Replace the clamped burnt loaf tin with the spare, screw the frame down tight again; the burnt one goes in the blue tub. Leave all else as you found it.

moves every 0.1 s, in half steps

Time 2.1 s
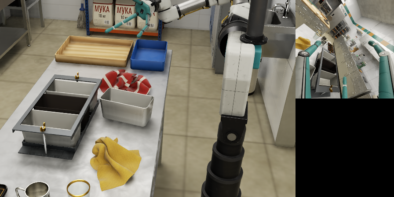C531 R481635622443507418423462551175t500404700i583548700m417548700e612617689

R501496497
R501496497501500502500
R501496497503500505500
R502498496505498508500
R504498495508496516500
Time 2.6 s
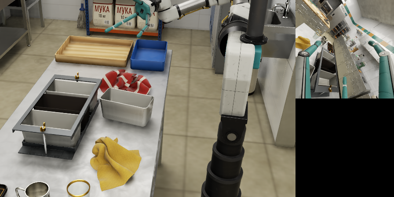C531 R481635622443506418424460551175t500404700i583548700m417548700e612617689

R506498494511492524500
R506498491515490531500
R507498488518488539500
R505500485520486546500e484558508
R505504482523484554500
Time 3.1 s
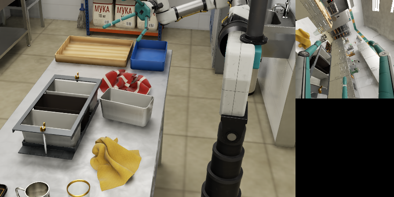C531 R482635620447503415432439540175t500404700i583548700m417548700e611624690

R506508477527484561500
R505510471530482569500
R505512463532480575500e459576503
R502518456533476581500e451578501
R501522447535474587500e437574498
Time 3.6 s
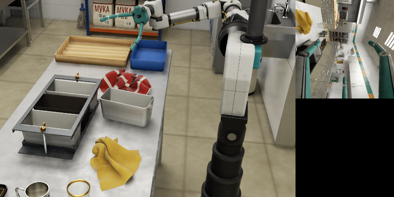C531 R484638615459498409467407517175t500404700i583548700m417548700e604640691

R499526436535470592500e423572495
R496530427537468598500e415572490
R495534418537466602500e402568485
R494538409535462606500e394560480
R494540402536458610500e386552474
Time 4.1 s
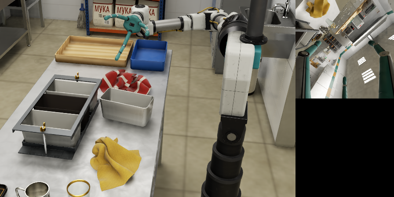C531 R485645600482501402534406493175t500404700i583548700m417548700e585655689

R492544396533454614500e377540468
R491546389532450615500e370528460
R491548387530444616500e363516453
R491548387530438616500e361502447
R489550388528432617500e358488439
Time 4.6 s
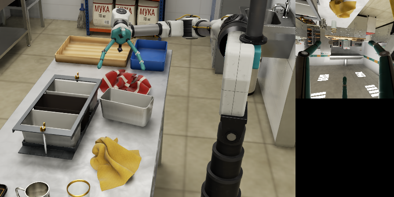C531 R485656578511519403593463504175t500404700i583548700m417548700e558661680

R490550392527426616500e362472434
R489552398525420612500e365460428
R487550406526416607500e371448422
R485548417525412601500e379438416
R481544429526408595500e389428412
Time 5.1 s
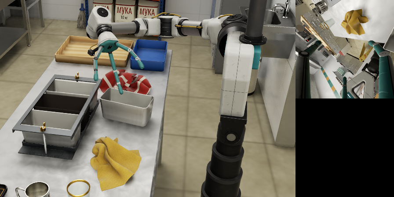C531 R483669559534554423577531555175t500404700i583548700m417548700e530654664

R478540440528406587500e398420409
R473534451529404579500e408412405
R470526460531404570500e422412405
R466518470534406564500e434410405
R464508481536410555500e445412407
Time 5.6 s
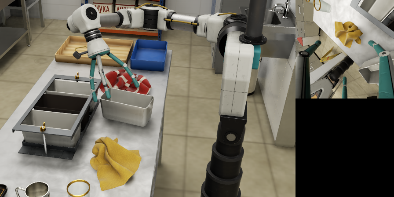C531 R478679552535585461503541591175t500404700i583548700m417548700e511637644

R462500486536414548500e452416407
R460492493538418540500e463416410
R460486497538424533500
R461478499538430526500
R467476500537438521500
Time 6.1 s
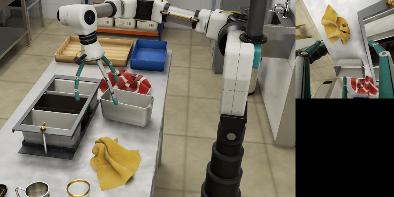C531 R468679554520598501443510582175t500404700i583548700m417548700e503620626

R468472502535446518500
R472470501533452514500
R475470502528460510500
R479474501524468508500
R484478501520476506500
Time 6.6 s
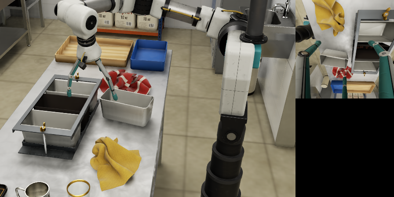C531 R461673556506596527419489558175t500404700i583548700m417548700e501610613

R490482499515482505500
R494488499509488503500
hold
hold
hold
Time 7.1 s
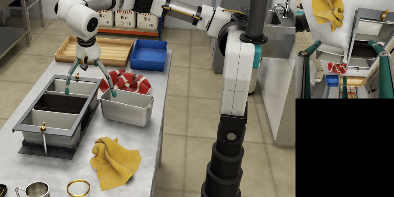C531 R459671557501594534415483550175t500404700i583548700m417548700e502607610

hold
hold
hold
R504496495
hold
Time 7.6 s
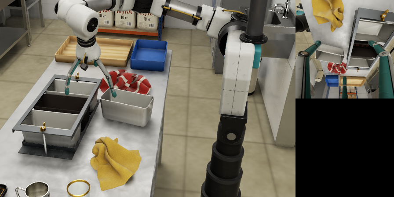C531 R459671557501594534415483550175t500404700i583548700m417548700e502607610

hold
hold
hold
hold
hold
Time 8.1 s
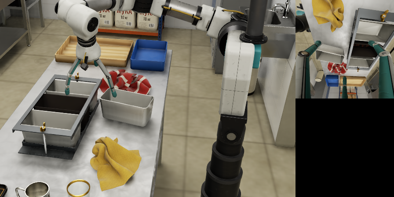C531 R460671557501594534415483550175t500404700i583548700m417548700e502607610

hold
B502504502
B507514508
B513528515
B518541521
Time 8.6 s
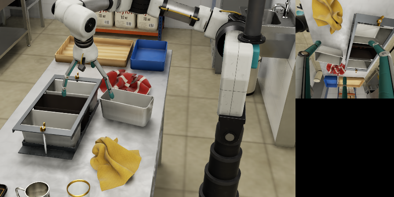C531 R456670551500594533414483548175t500404700i583548700m417548700e496607602

B521548525
B521548526
B519541523
B514529517
B508514509
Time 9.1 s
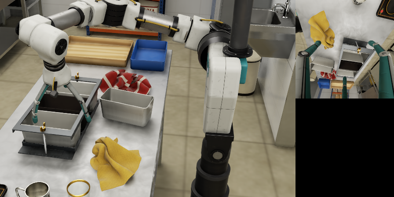C531 R440671513498594535410483540175t500404700i583548700m417548700e477606573

hold
hold
hold
hold
hold
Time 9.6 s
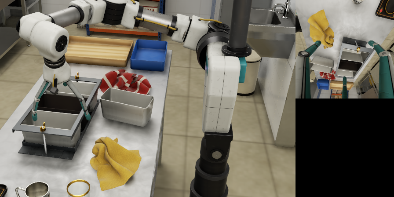C531 R440671517497594533410483540175t500404700i583548700m417548700e476606574

hold
hold
hold
hold
R502498499500502500500 B500500500
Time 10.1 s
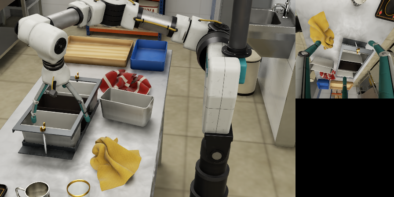C531 R440671514497594534410483540175t500404700i583548700m417548700e476607572

R498502501499516506500t500506500i495497500m505497500e505486504
R492508503495536510500t500512500i490494500m510494500e509470506
R485514510492560517500t500512500i490494500m510494500e516452514
R478516514488580522500t500511500i491495500m509495500e514460517
R474520519487594528500t500511500i490495500m510495500e508482528
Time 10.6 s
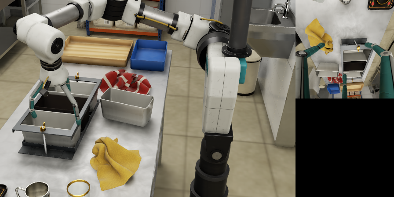C531 R438673516499595531426478564151t500419700i571541700m429541700e478600574

R471522518485602529500t500511500i490495500m510495500e503498531
R471524521485606529500t500511500i491494500m509494500
R471524521484608527500t500511500i491494500m509494500
R473524520485610524500t500511500i490494500m510494500
R471524518485610521500t500511500i490495500m510495500
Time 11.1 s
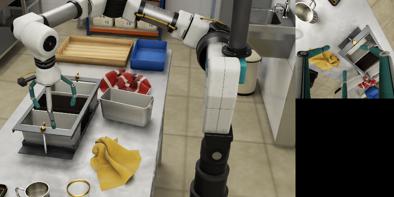C531 R432678520500598521494479598113t500438700i555532700m445532700e478601581

R471526518487610520500t500511500i490494500m510495500
R473526520488610518500t500511500i490494500m510494500
R473526520486610516500t500512500i490494500m510494500
R471524521487612513500t500512500i490494500m510494500
R470524520488612510500t500512500i490494500m510494500
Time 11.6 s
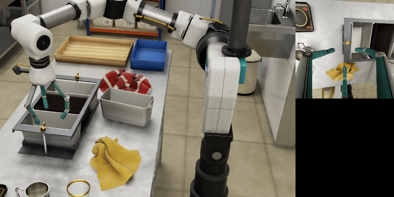C531 R425684523500599511567491574076t500457700i539522700m461523700e478605587

R471524518487610509500t500512500i489494500m510494500
R473524517488606508500t500512500i489494500m511494500
R476522518489598505500t500506500i490494500m511494500
R481518515491582504500t500506500i495497500m505497500
R485512510492562503500t500502499
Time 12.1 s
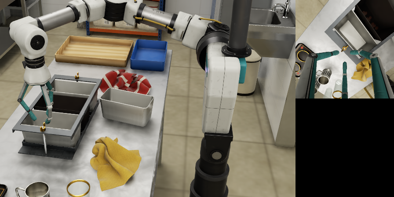C531 R420689527501600502599499511042t500472700i524513700m477514700e478609592

R493506504495538503500t500510498i490494497m509494497
R498502501t500501500i498499500m502499500
hold
R501498497500502500500
hold
